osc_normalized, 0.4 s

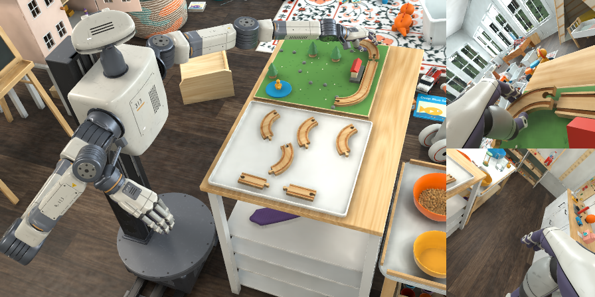R 356 -395 1073, 0 0 -100, 100 0 0, 96, tips 15 -12 123, 21 106 124, 4 106 125, -13 107 122, -28 104 102. L 693 745 843, 24 27 -93, -70 -62 -36, 34, tips 18 -49 120, 21 -99 126, 3 -97 127, -10 -40 66, -22 -39 59. Base. Camera 920 -946 2069, -34 60 -72, 92 37 -13

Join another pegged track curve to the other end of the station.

[0.000, 0.000, 0.000, 0.000, 0.000, 0.000, -1.00, 0.000, 0.000, 0.000, 0.000, 0.000, 0.000, 0.000, 0.000, 0.000, 0.000, 0.000, 0.000, 0.000, 0.000, 0.000, -0.002, -0.002, -0.034, 0.000, 0.000, 0.000, 0.60, 0.000, 0.000, 0.000, 0.000, 0.000, 0.000, 0.000, 0.000, 0.000, 0.000, 0.000, 0.000, 0.000, 0.000, 0.000, 0.000, 0.000, 0.000]
